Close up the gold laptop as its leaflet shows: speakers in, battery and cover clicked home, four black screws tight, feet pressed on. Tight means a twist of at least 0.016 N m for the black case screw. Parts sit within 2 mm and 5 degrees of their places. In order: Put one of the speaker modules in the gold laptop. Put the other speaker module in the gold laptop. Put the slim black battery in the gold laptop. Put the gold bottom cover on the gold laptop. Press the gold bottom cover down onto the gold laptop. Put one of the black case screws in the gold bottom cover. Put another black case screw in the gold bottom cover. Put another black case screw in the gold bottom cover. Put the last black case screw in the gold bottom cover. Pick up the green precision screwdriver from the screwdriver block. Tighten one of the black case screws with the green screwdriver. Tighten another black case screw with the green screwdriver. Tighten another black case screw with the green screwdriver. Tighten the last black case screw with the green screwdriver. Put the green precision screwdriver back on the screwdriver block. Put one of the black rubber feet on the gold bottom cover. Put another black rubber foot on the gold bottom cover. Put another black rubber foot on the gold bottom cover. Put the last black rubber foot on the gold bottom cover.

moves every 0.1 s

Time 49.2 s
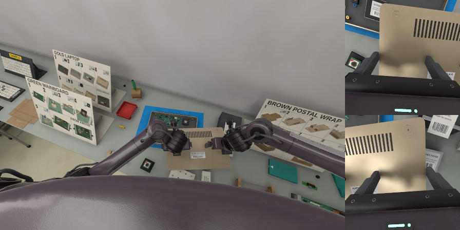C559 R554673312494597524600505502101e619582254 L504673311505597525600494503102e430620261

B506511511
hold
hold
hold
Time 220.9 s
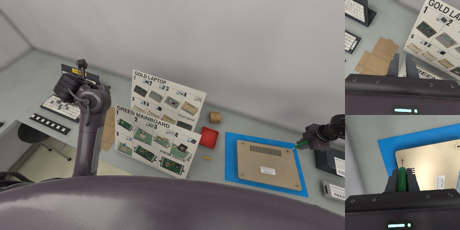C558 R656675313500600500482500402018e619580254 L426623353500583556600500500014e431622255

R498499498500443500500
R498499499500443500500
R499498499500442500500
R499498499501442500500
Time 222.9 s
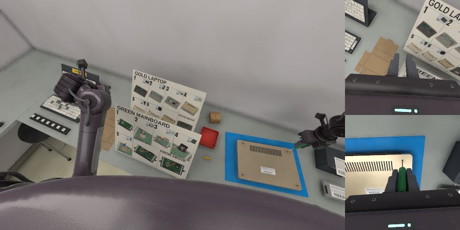C558 R656676313500600500597500475018e620576256 L426623354500583556600500500014e431622255

R498501498500559500500
R498501499500560500500
R499501499500560500500
R499501498500559500500
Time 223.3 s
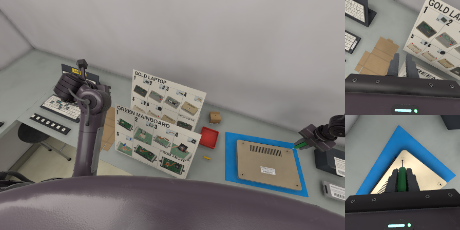C558 R656676313500600500541500409018e619578256 L426623354500583556600500500014e431622255

R499501498500559500500
R498501498500560499500
R498501498500560499500
R499501498500559500500
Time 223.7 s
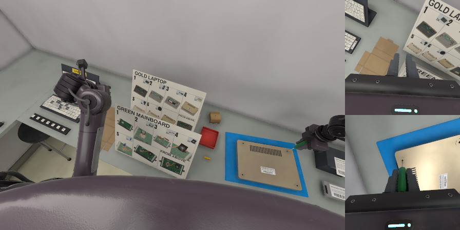C558 R656676313500600500454500411018e619581254 L426623354500583556600500500014e431622255

R499501498500559501500
R499501498500559500500
R498501498500560500500
R498501498500560500500
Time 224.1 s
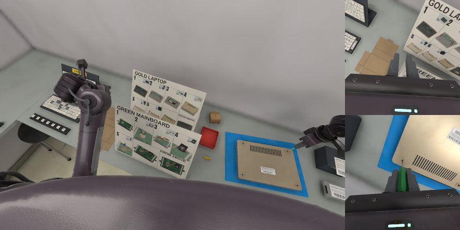C558 R656676313500600500402500480018e617584254 L426623354500583556600500500014e431622255

R498501498500559500500
R498501498500559500500e493511501
R498501498500560500500
R498500498500560500500
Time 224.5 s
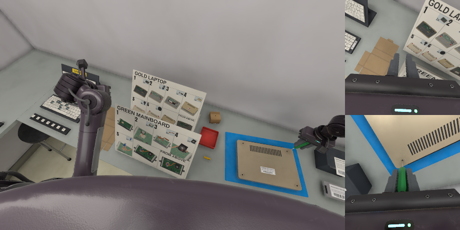C558 R656676313500600500423500564018e615588254 L426623354500583556600500500014e431622255

R499500498500555500500
R499498498500534500500
R499496498500508500500
R498495498500477500500
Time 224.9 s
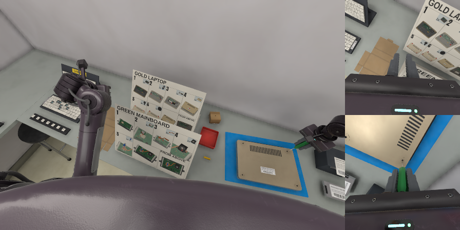C558 R656675313500600500463500593018e614589253 L426623354500583556600500500014e431622255

R498497499500453500500
R499498499500444500500
R499498499500443500500
R499498499501443500500
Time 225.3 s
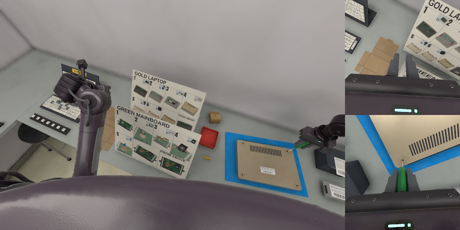C558 R656675313500600499408500539018e615586254 L426623354500583556600500500014e431622255

R499498498501442500500
R498498498500442500500
R498499499500442500500
R499499499500443500500
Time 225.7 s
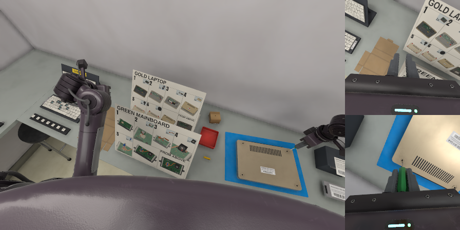C558 R656675313500600500412499452018e617583254 L426623354500583556600500500014e431622255

R499498499500443500500
R499498499501442500500
R499498499501442500500
R498499498500442499500
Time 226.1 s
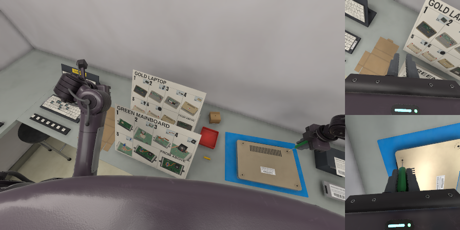C558 R656675313500600500482500402018e619580254 L426623354500583556600500500014e431622255

R498498499500442499500
R498499499500442500500
R498499499501442501500
R499498499500442500500
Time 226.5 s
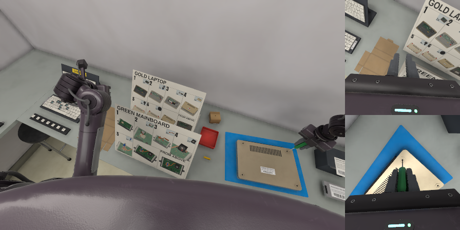C558 R656675313500600500566500425018e620578255 L426623354500583556600500500014e431622255

R499498499500442500500
R498499499500442500500
R498499499501444500500
R498499498500451500500
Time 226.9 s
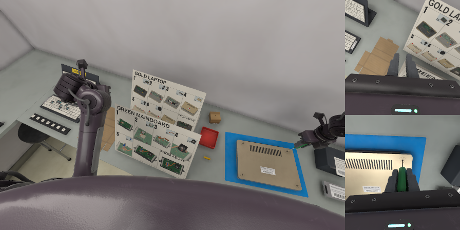C558 R656675313500600500600500503018e621575255 L426623353500583556600500500014e431622255

R499500498500460500500
R499501499500477500500
R498501499500493500500
R498501499500499500500
